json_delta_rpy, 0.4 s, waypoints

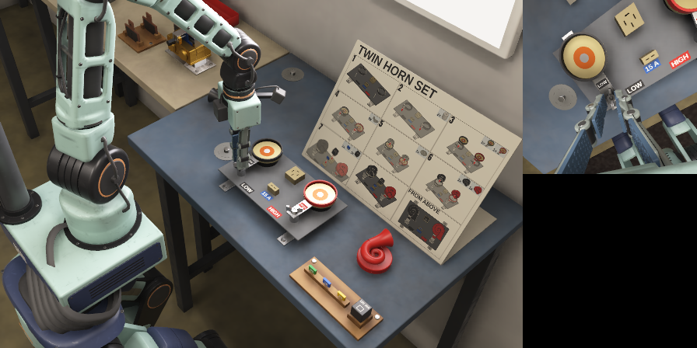R 363 -11 83, 0 0 -100, -32 -95 0, 19. Base. Camera -252 -791 1056, 46 52 -72, 76 -65 1

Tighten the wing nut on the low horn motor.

{"arm": {"position": {"x": 0.4, "y": -1.4, "z": -1.0}, "rotation": {"roll": 0.2, "pitch": 0.0, "yaw": 55.5}, "grip": 0.34}}
